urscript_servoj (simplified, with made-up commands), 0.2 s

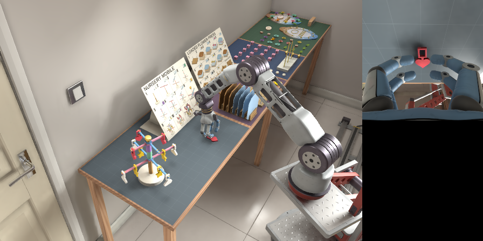R joints 74 55 86 -5 52 78, 407 -564 816, -12 20 -97, -85 -52 0, 29, tips 18 -23 131, 18 22 131, -18 22 130, -18 -22 130. Torso joints 441. Base. Camera 1164 559 2047, -34 -68 -64, -89 45 0
servoj([1.3000, 0.9663, 1.5004, -0.0835, 0.9074, 1.3545])
rq_move(196)
set_thumb([0.018, -0.023, 0.131])
set_index([0.018, 0.022, 0.131])
set_middle([-0.018, 0.022, 0.130])
set_ring([-0.018, -0.022, 0.130])
set_torso([0.441])
set_base([0.000, 0.000, 0.0000])

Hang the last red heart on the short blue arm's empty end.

servoj([1.3030, 0.9949, 1.5151, -0.0870, 0.8661, 1.3563])
set_index([0.018, 0.023, 0.131])
set_ring([-0.018, -0.023, 0.130])
set_base([0.000, 0.000, 0.0003])
